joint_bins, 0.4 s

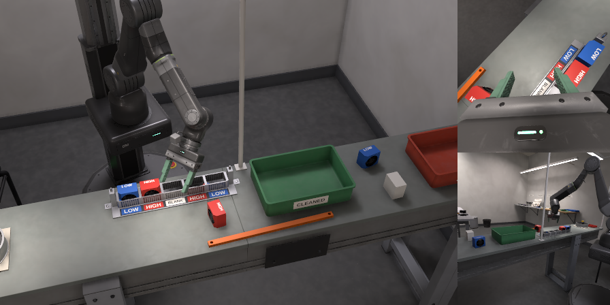R joints -7 36 90 125 -52 105, 567 -41 860, 31 -61 -73, -89 -46 0, 76. Torso joints 363. Base. Camera 1651 -447 2097, -63 35 -69, 49 87 -1

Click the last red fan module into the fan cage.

128 130 124 118 188 70 177 128 128 128 128
